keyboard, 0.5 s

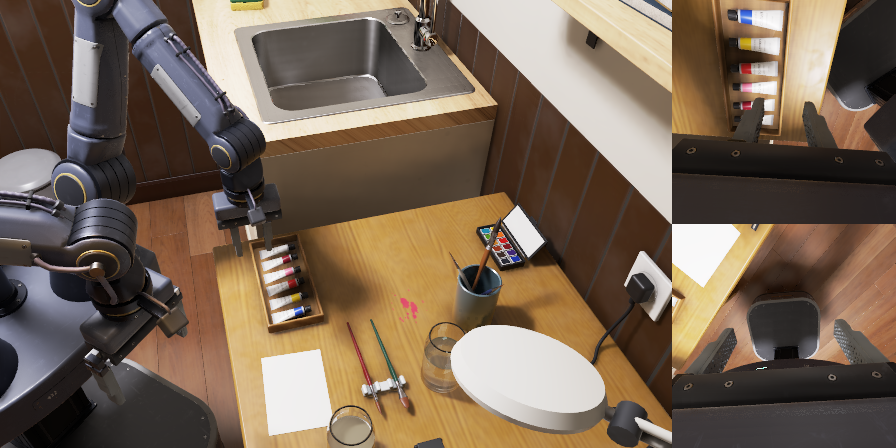R -256 672 459, 0 100 0, -50 0 -86, 110. L -160 778 776, 1 100 -1, -97 0 -26, 43. Camera 897, -1 68 73, 100 1 0

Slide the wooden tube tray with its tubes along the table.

L> r32 z67
